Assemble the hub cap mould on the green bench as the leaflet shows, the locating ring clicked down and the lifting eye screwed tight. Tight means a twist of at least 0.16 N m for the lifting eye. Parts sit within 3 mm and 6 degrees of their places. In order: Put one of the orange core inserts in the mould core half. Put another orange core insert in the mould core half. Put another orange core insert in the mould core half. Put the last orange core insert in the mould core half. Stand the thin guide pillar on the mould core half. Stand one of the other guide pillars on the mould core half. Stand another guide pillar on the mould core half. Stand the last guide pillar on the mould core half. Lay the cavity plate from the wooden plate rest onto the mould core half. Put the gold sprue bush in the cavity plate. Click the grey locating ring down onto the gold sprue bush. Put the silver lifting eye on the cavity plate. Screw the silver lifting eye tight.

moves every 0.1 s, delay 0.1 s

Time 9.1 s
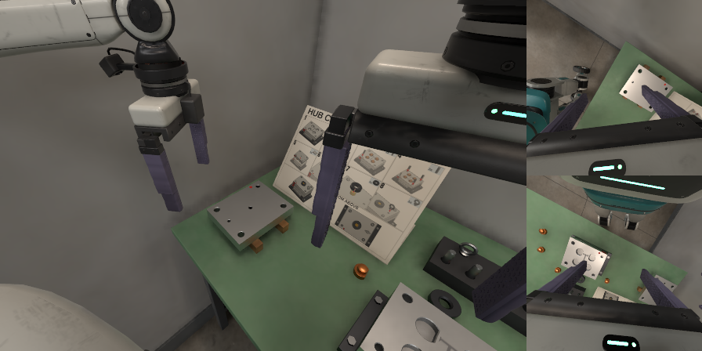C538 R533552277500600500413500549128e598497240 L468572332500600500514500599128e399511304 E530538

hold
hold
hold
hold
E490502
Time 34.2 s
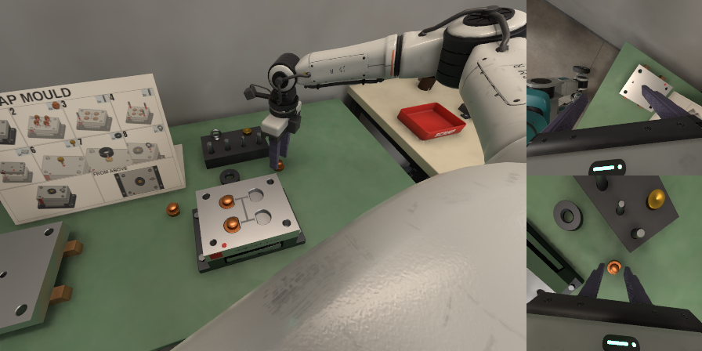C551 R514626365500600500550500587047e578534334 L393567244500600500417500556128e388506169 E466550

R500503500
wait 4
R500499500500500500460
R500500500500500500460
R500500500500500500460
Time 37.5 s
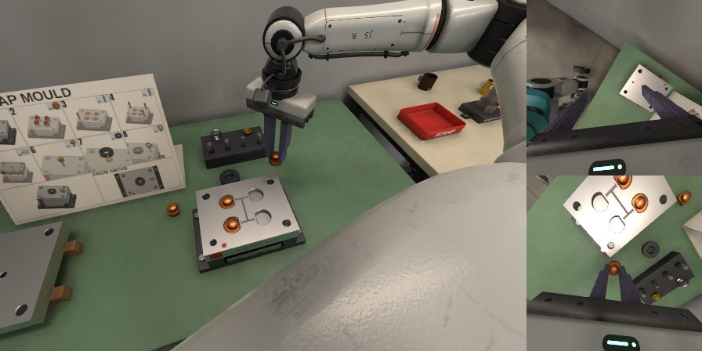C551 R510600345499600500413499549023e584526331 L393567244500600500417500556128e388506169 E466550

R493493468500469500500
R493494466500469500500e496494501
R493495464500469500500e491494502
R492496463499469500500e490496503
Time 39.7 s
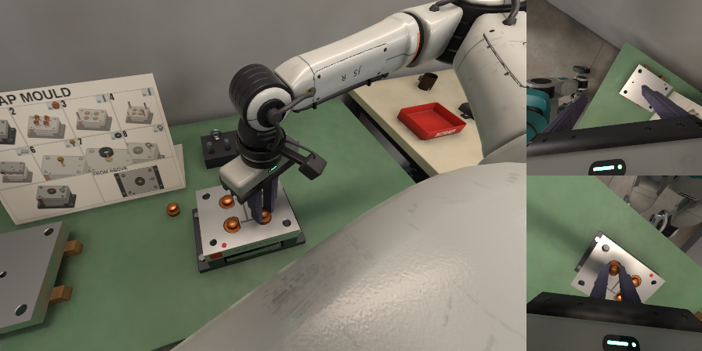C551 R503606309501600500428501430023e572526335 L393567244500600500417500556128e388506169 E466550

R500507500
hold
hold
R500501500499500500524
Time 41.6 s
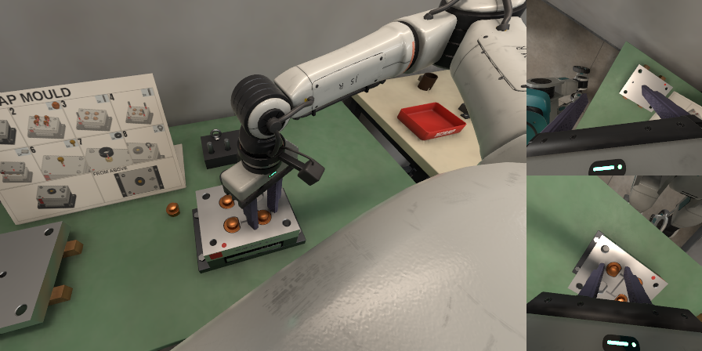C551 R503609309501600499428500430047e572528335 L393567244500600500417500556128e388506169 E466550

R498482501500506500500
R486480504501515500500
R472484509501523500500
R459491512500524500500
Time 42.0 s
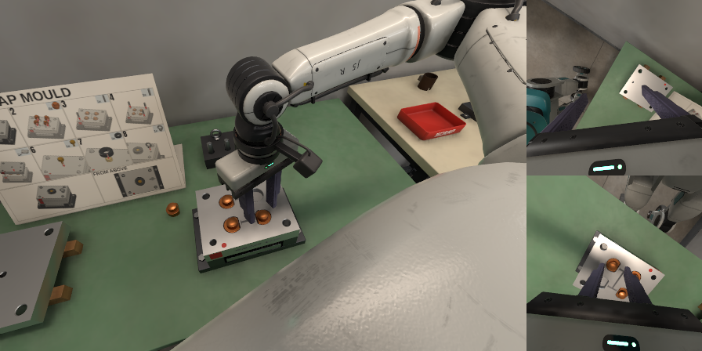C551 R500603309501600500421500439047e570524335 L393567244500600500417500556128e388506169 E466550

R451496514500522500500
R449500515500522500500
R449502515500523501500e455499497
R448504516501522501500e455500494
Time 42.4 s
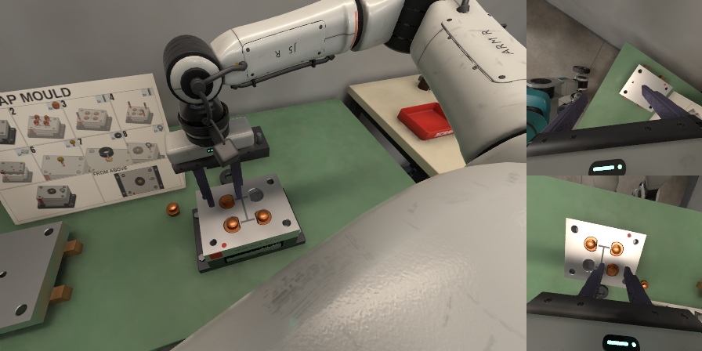C551 R480600315501600499404501471047e551522336 L393567244500600500417500556128e388506169 E466550

R448506516501522501500e456505492
R450511515501524501500e455508489
R452515515501527501500
R461520512501528501500
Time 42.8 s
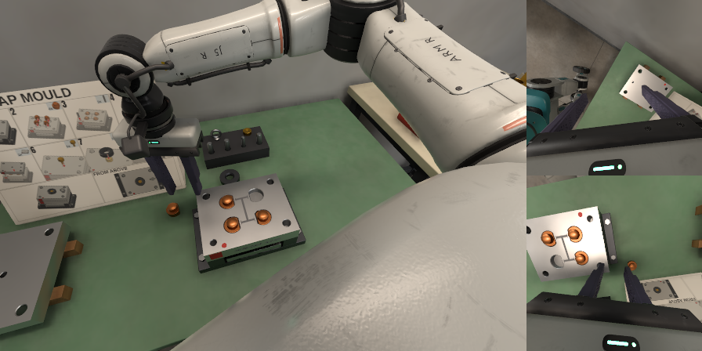C551 R458603322501600499400501506047e530524332 L393567244500600500417500556128e388506169 E466550

R472524509501528501500
R484522506501523501500
R493516503501516501500
R498509502501508501500
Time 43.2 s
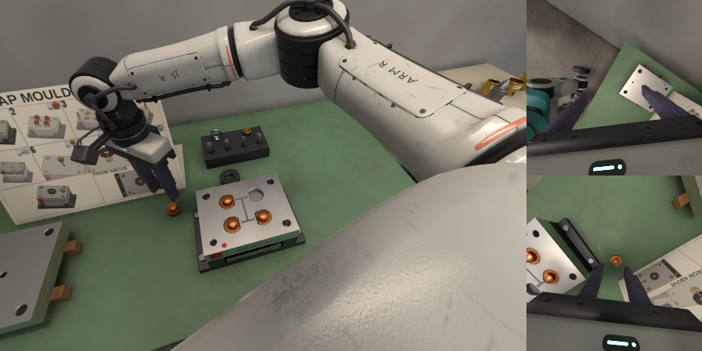C551 R445612325501600499411502545047e518530326 L393567244500600500417500556128e388506169 E466550

hold
hold
hold
hold
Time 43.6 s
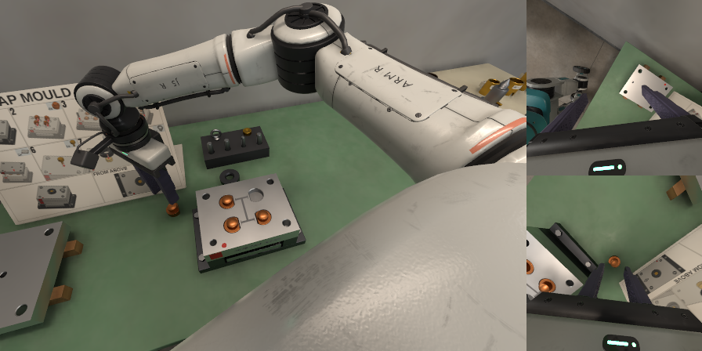C551 R444614326500600500414501552047e517531326 L393567244500600500417500556128e388506169 E466550

R500510500
R500520500501500501500
R500524499
R500522500
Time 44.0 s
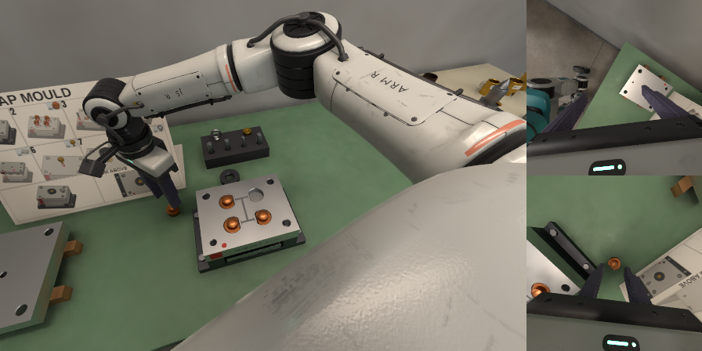C551 R444620326500600500414499551047e517534326 L393567244500600500417500556128e388506169 E466550

R500520500
R500516500
R500509500
hold
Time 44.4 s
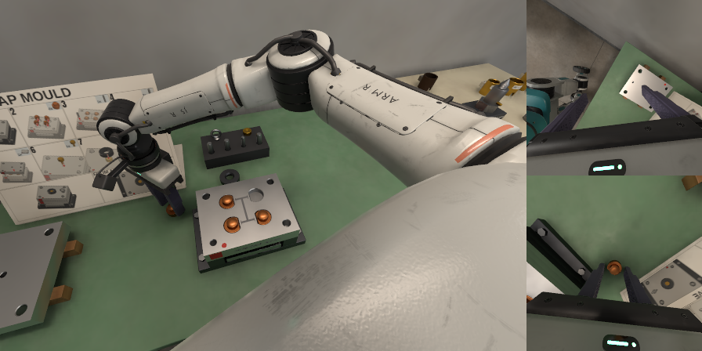C551 R444628326500600500414500551047e516538326 L393567244500600500417500556128e388506169 E466550

hold
R500500500500500500460
R500500500500500500460
R500500500500500500460
R500500500500500500466
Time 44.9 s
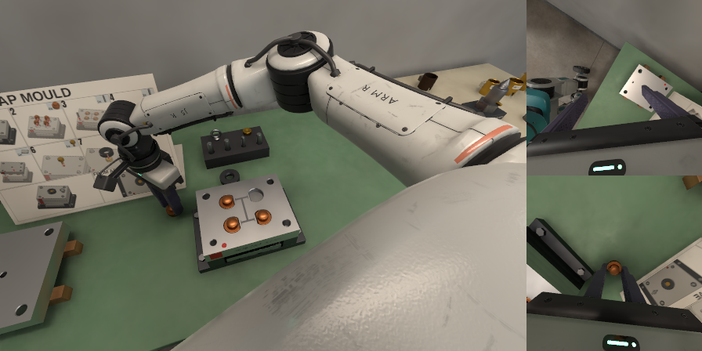C551 R444628326500600501414499551024e516539326 L393567244500600500417500556128e388506169 E466550

hold
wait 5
R500492500500505500500
R501484500500512500500
R502478500500520500500
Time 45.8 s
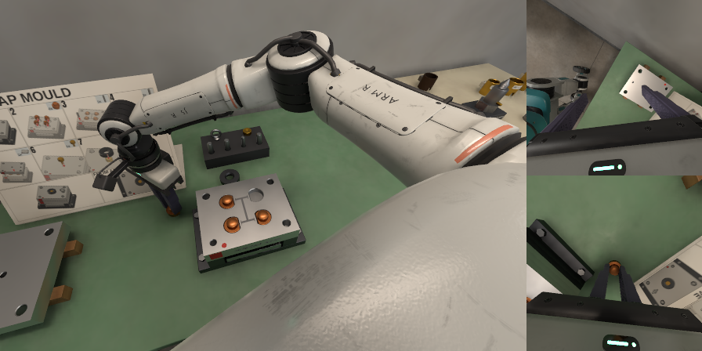C551 R444627326500600501416499554023e517538326 L393567244500600500417500556128e388506169 E466550

R503475499499527500500
R505475500499530500500
R507477500500531500500
R508478500500531500500e509481503
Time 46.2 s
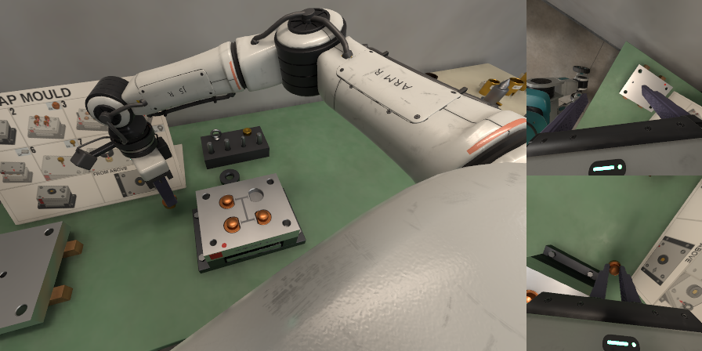C551 R446617326500600500442500581023e519532327 L393567244500600500417500556128e388506169 E466550

R510478499500530500500
R513480499500530500500
R515482499500531500500
R516482500499531500500
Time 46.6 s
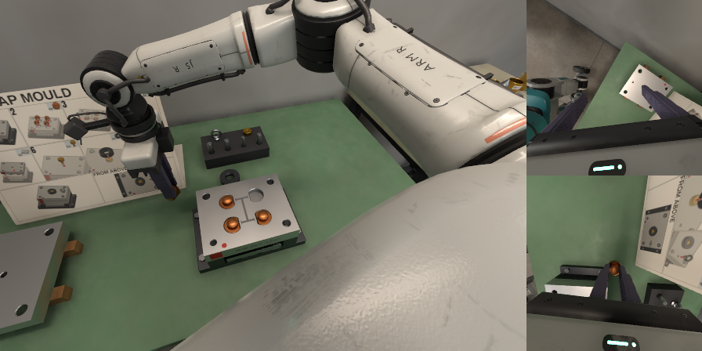C551 R450607325499600501485499599023e524525329 L393567244500600500417500556128e388506169 E466550

R518483499499531500500
R520485499500531499500
R522486499500530499500
R523487499499530500500
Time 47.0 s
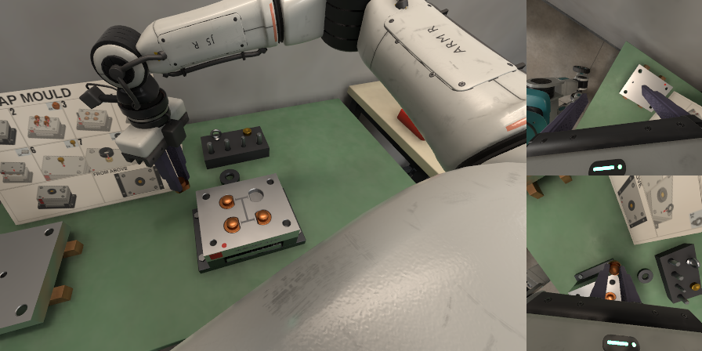C551 R458600325499600501533500595023e532519331 L393567244500600500417500556128e388506169 E466550

R525488499499531500500
R527489499500531499500
R529491498500531499500e526486500
R531492498500531500500
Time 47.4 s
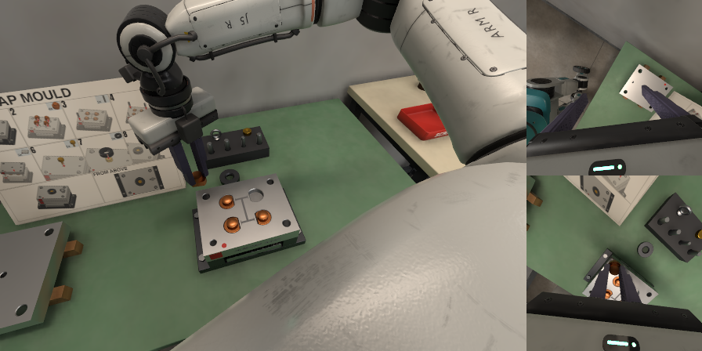C551 R469595325499600500572500569023e543514333 L393567244500600500417500556128e388506169 E466550

R532493499499530500500
R533495499499530499500
R532497499499531499500
R529500499500531499500
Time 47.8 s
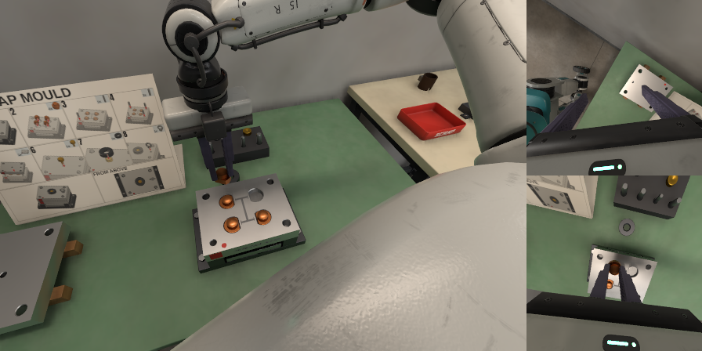C551 R483592324499600500596501529023e557510332 L393567244500600500417500556128e388506169 E466550

R525504498500530499500
R520508499500530499500e517500498
R516511499499531500500e513500498
R512515499500530500500e509501499
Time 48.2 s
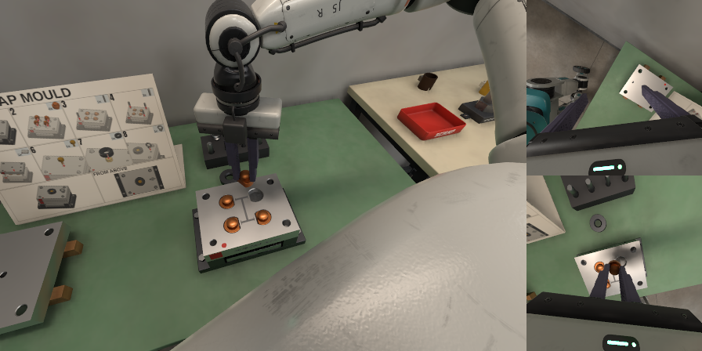C551 R494594324500600500598500482023e567510332 L393567244500600500417500556128e388506169 E466550

R508516500500528500500e504503500
R504514500500522500500
R501510500500515500500
R501506500
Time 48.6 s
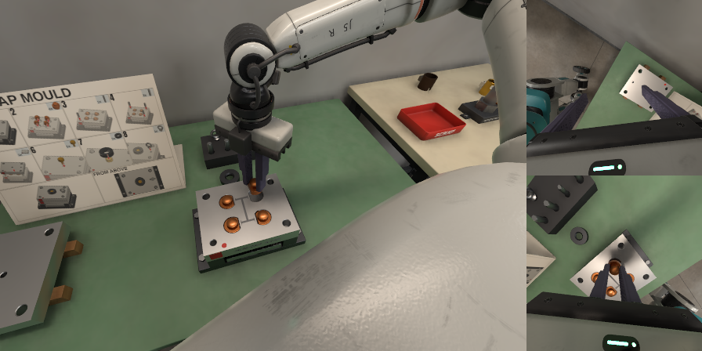C551 R498600324499600500583501444023e570511331 L393567244500600500417500556128e388506169 E466550

R500501500500502500500
hold
hold
hold
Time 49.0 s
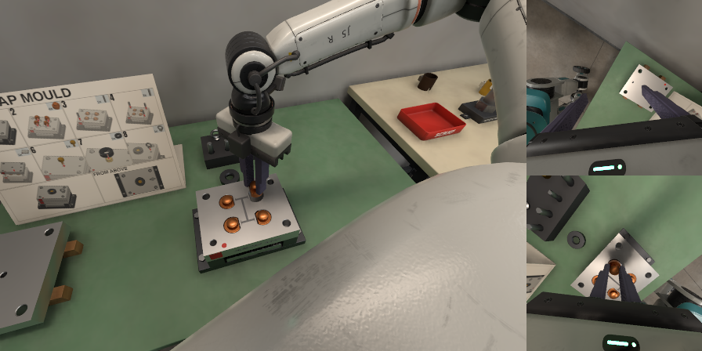C551 R498602324500600500579500439023e570511332 L393567244500600500417500556128e388506169 E466550

R500505500
R500510499499500499500
R500510499
R499509500
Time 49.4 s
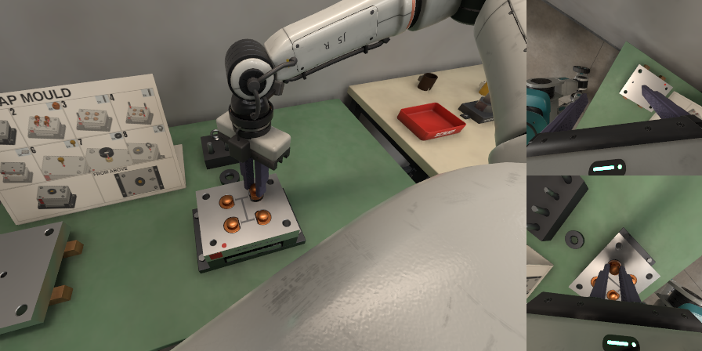C551 R498605323500600499579499439023e569512332 L393567244500600500417500556128e388506169 E466550

R500510500
R500511500
R500507500
hold
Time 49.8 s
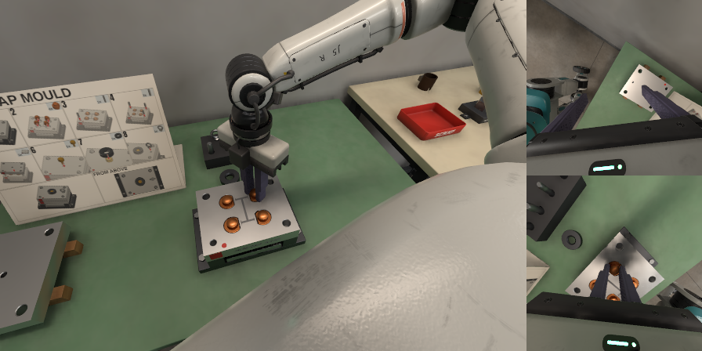C551 R498609323500600499579499439023e568514333 L393567244500600500417500556128e388506169 E466550

hold
R500500500500500500523
hold
R500499500
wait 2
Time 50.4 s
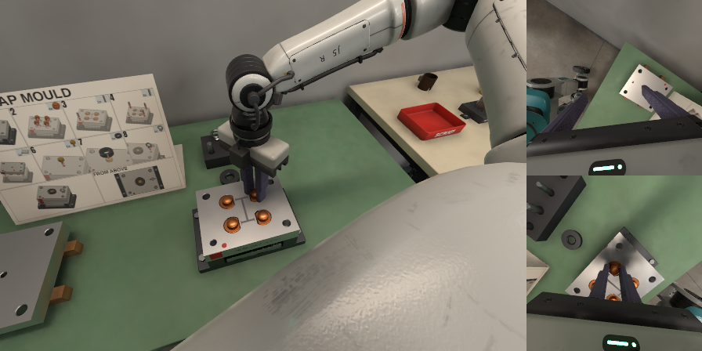C551 R498609323500600499579499439035e568515333 L393567244500600500417500556128e388506169 E466550

R500500500
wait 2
R500491501500501500490
R499482504500503500500
R497481516500508500500
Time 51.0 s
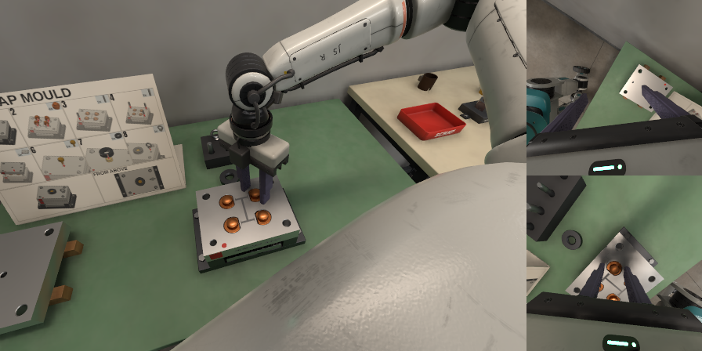C551 R498607324500600499579499438046e568514333 L393567244500600500417500556128e388506169 E466550

R494486531500513500500
R492494542500513500500e493499501
R491501547501511500500e489501502
R490504548501511500500
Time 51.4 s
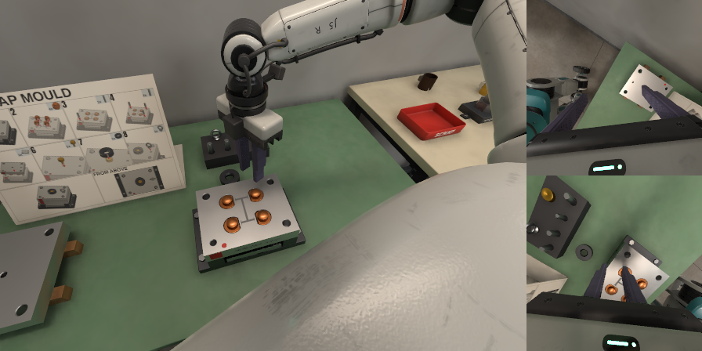C551 R496601336500600499568499427036e568513332 L393567244500600500417500556128e388506169 E466550

R490505548501511500500
R490505548501512500500
R491506548501512500500
R491506547501511500500
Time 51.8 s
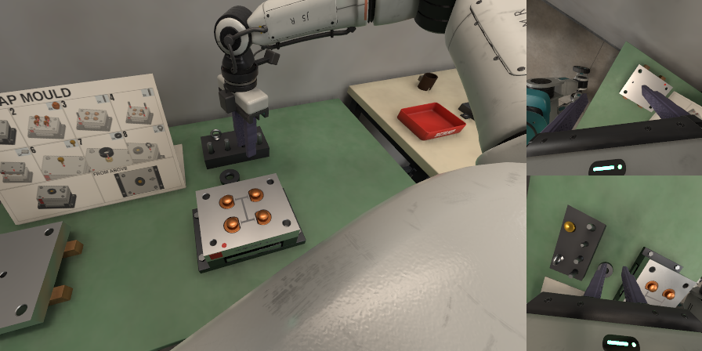C551 R491603357500600499554499416036e560516334 L393567244500600500417500556128e388506169 E466550

R491505544501511500500
R493504534502509500500
R495503522502505501500
R497501511501502501500
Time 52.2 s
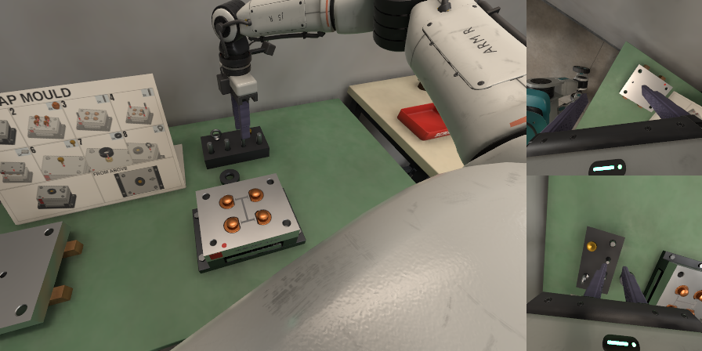C551 R488605375501600499540499408036e549521335 L393567244500600500417500556128e388506169 E466550

R499500504501501500500
hold
hold
hold
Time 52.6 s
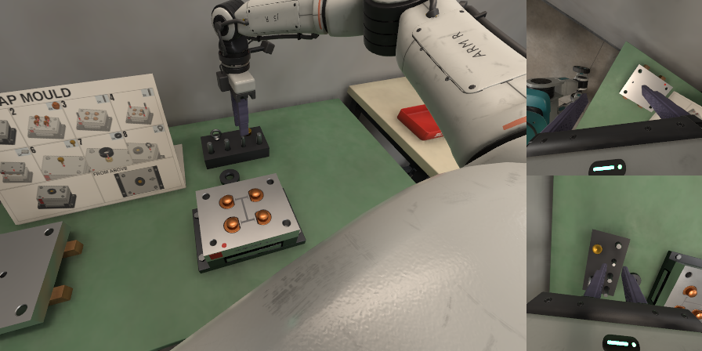C551 R487605378500600500538500407036e547523335 L393567244500600500417500556128e388506169 E466550

R501510501
R501520502
R501524501
R500523501
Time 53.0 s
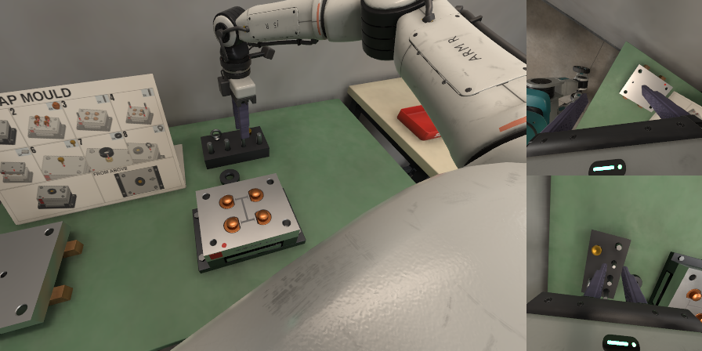C551 R487610379500600500538500407036e546525336 L393567244500600500417500556128e388506169 E466550

R500520501
R500517500
R500509500
R500503500
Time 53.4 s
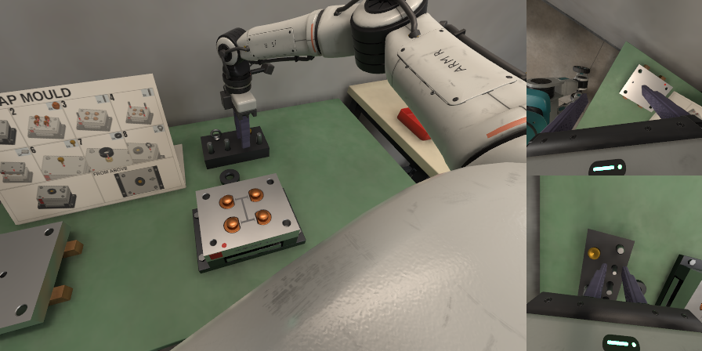C551 R487619379500600500538500407036e545529336 L393567244500600500417500556128e388506169 E466550

hold
hold
R500500500500500500464
hold
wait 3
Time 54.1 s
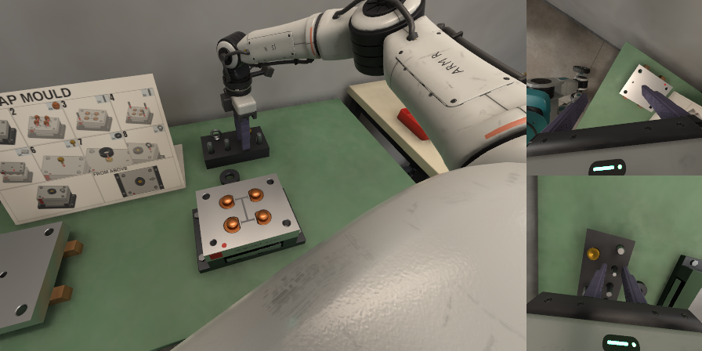C551 R487620379500600500538500408032e545530336 L393567244500600500417500556128e388506169 E466550

hold
hold
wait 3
R500490500
R500480500
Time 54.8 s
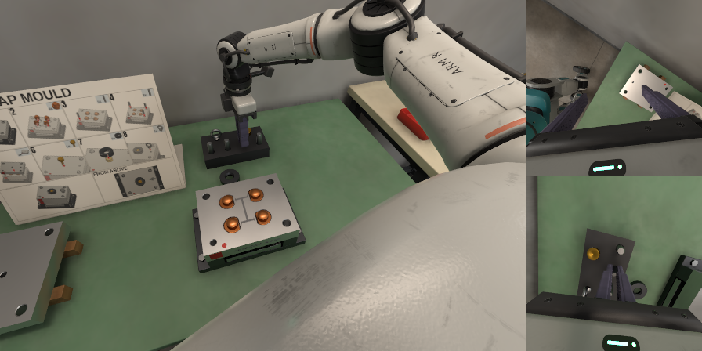C551 R487620379500600500538500407010e545530336 L393567244500600500417500556128e388506169 E466550

R500475499500498500500
R499475496500495500500
R498475484500488500500
R497475470500482500500e514478498
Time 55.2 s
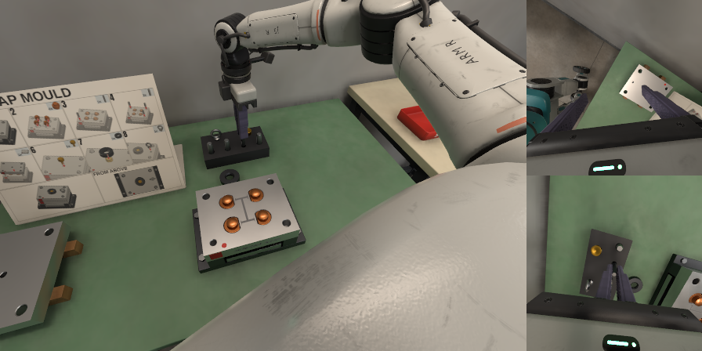C551 R487611378500600501540500408010e547525336 L393567244500600500417500556128e388506169 E466550

R496478459500482500500e515478497
R495483453499484500500e514481496
R494487451499484499500e510486496
R494488450499482499500e506489497
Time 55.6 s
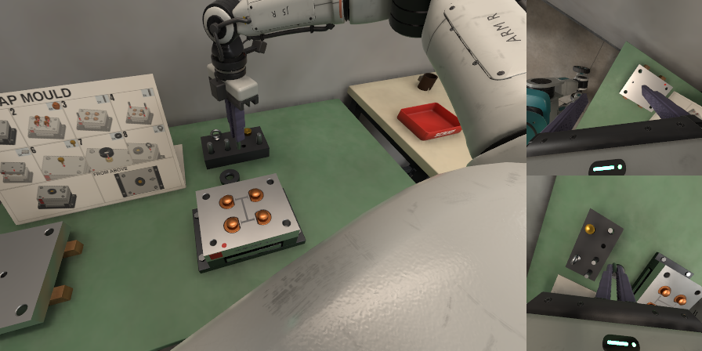C551 R485600362499600501563502423010e554515334 L393567244500600500417500556128e388506169 E466550

R494487450499481500500e504489497
R494487450499482500500
R494488450499482500500
R494488450499482499500
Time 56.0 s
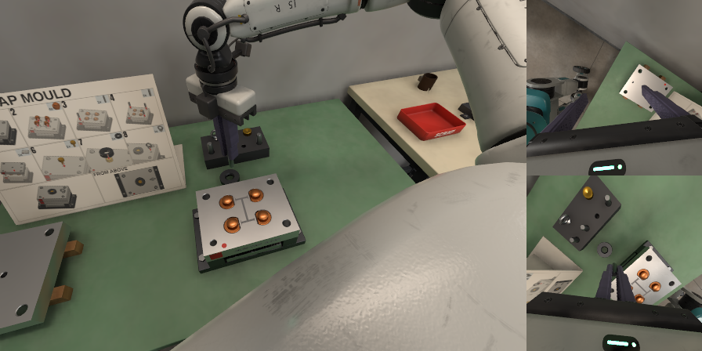C551 R483595340499600501582501443010e556510333 L393567244500600500417500556128e388506169 E466550

R494488449499483499500
R494489449499484500500
R494493449499483500500
R494497451499481500500
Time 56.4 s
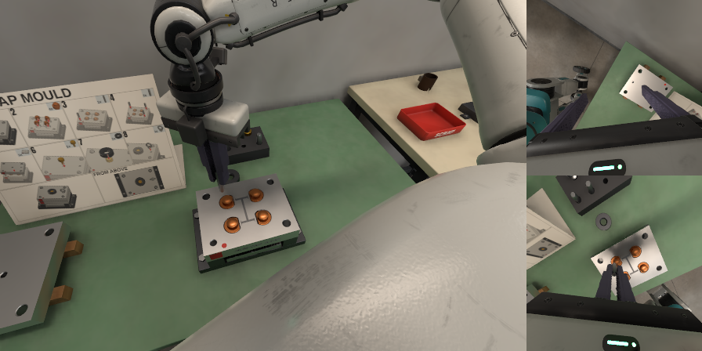C551 R481590317500600501594501467010e553506331 L393567244500600500417500556128e388506169 E466550

R494506455499478500500e478495495
R495514462499476500500
R497517477499480500500
R499515491499486500500
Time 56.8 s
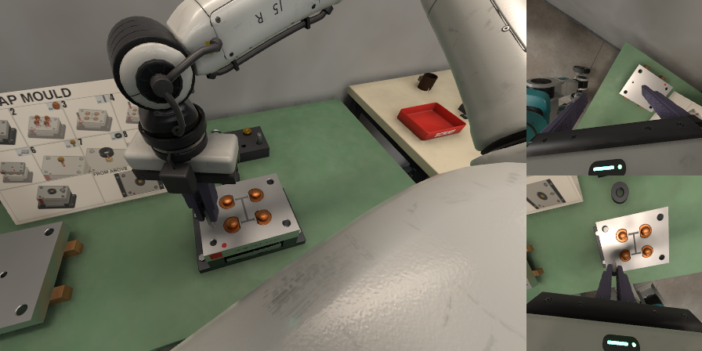C551 R478592297500600501600500499010e543504329 L393567244500600500417500556128e388506169 E466550

R500509497499493500500
R500503499500498500500
hold
hold
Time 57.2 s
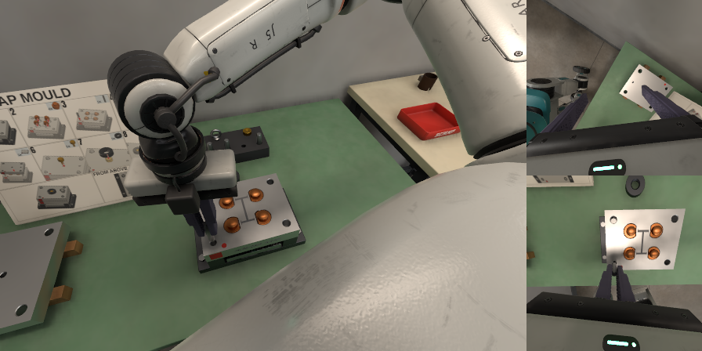C551 R478596295500600500599500513010e541506329 L393567244500600500417500556128e388506169 E466550

hold
R500504501
R500509500
R500510500
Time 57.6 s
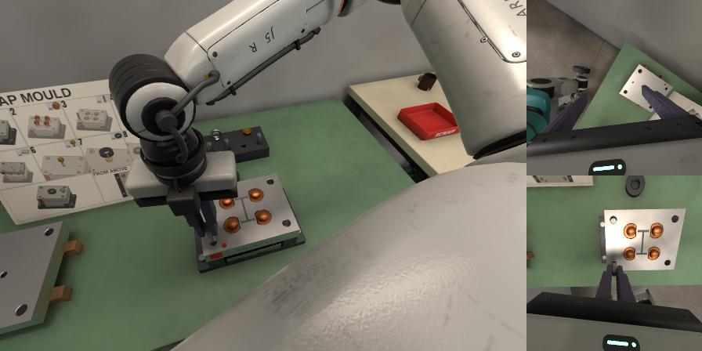C551 R478597295500600500599500513010e540506330 L393567244500600500417500556128e388506169 E466550

R499509500
R500511500
R500514500
R500514500
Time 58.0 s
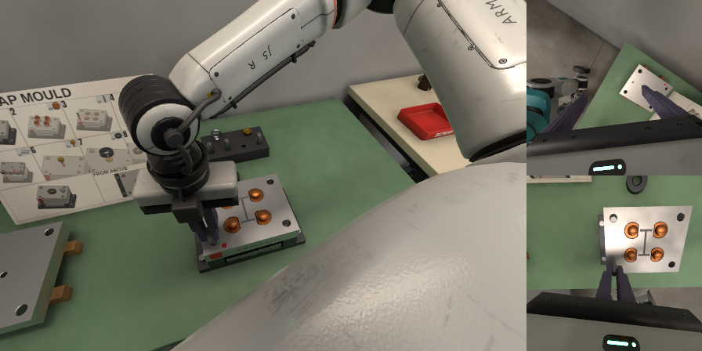C551 R478602295500600500599500512010e539509330 L393567244500600500417500556128e388506169 E466550

R500512500
R500507500
hold
hold
R500501500500500500525
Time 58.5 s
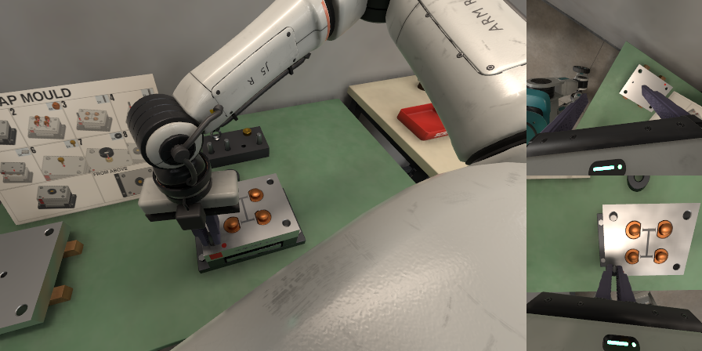C551 R478606295500600500599500513010e538511331 L393567244500600500417500556128e388506169 E466550

R500500501
hold
hold
R500500500
hold
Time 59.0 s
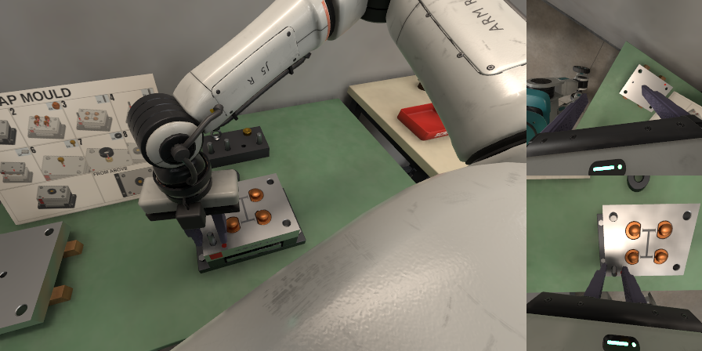C551 R478606295500600500599500513035e538511331 L393567244500600500417500556128e388506169 E466550

hold
hold
R500489500
R500479501
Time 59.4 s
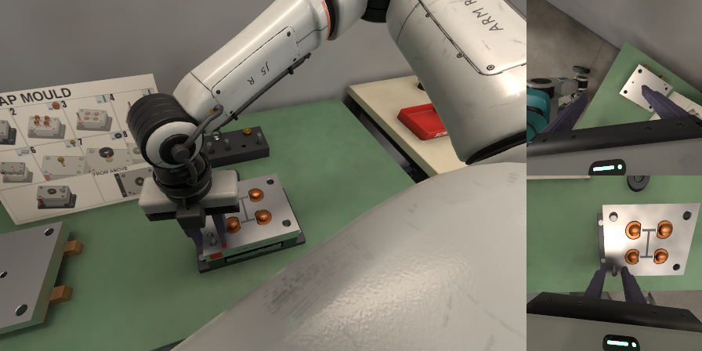C551 R478606295500600500599500513035e538511331 L393567244500600500417500556128e388506169 E466550

R501476504500506500500
R503479511500513500500
R507487528500518500500
R511495544500520500500
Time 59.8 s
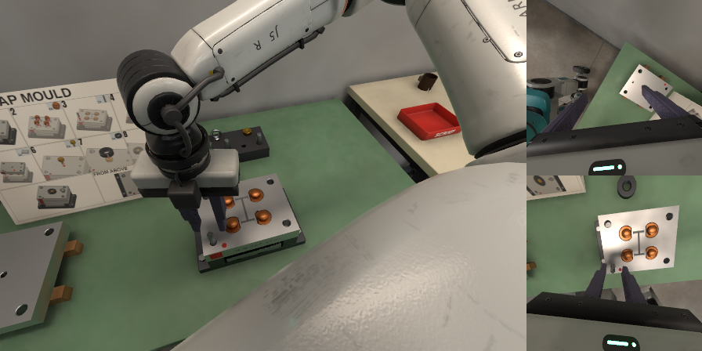C551 R479596299500600501600500500035e542507330 L393567244500600500417500556128e388506169 E466550

R513502551499520500500
R513506552500520500500e526507504
R513507552501520500500e521506502
R513507552501521500500e518507502
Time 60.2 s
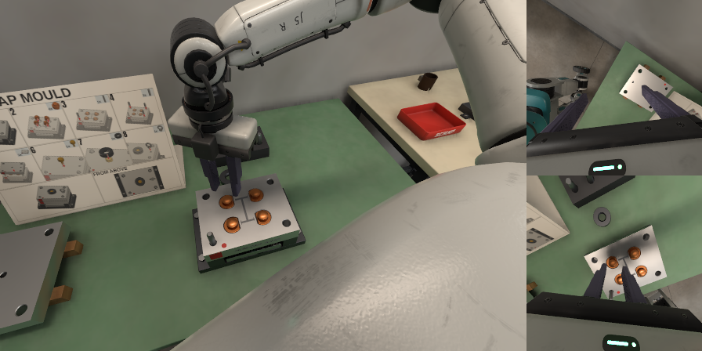C551 R484597321500600500595500469035e555509332 L393567244500600500417500556128e388506169 E466550

R513507552500521500500e514508502
R513507552500521500500
R513507552501521500500
R513508552501521499500
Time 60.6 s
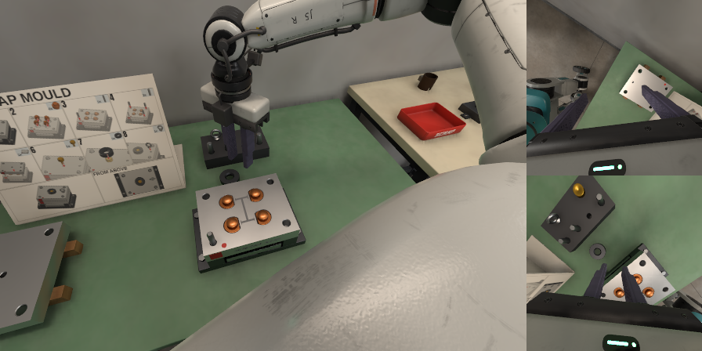C551 R490600344499600499580500440035e562513333 L393567244500600500417500556128e388506169 E466550

R513507552501521500500
R512507551501521500500
R512507551501520500500
R511507547501519500500
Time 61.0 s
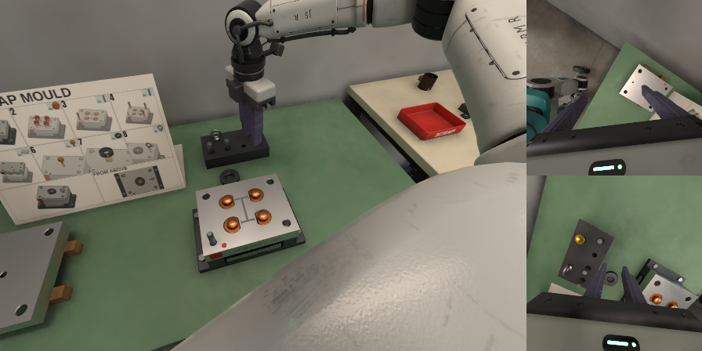C551 R496603367500600499556499417035e562517335 L393567244500600500417500556128e388506169 E466550

R509506537501515500500
R505503525501510500500
R502501513501505500500
hold
